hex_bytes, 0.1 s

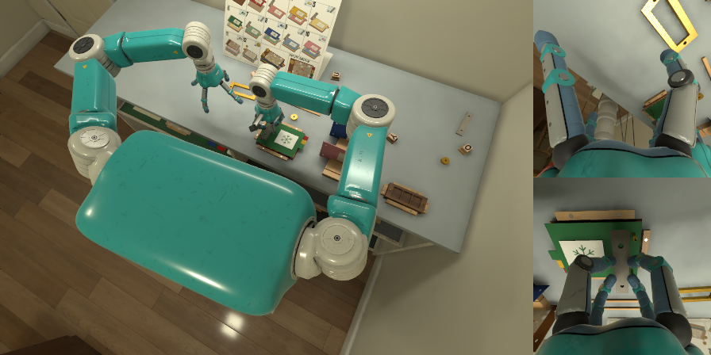R -39 778 477, 1 100 -2, -28 2 96, 27, tips 0 -20 122, 19 0 122, 0 20 122, -21 0 123. L -213 714 566, 0 100 1, 45 -1 89, 124, tips 0 69 123, 92 0 112, 0 -69 123, -93 0 111. Base. Camera 845, -6 94 34, 100 6 0

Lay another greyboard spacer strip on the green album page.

819812806800800800E7480080080080080080080080080080080080080080080080080080004C800800800800800800800800800800800800800800800
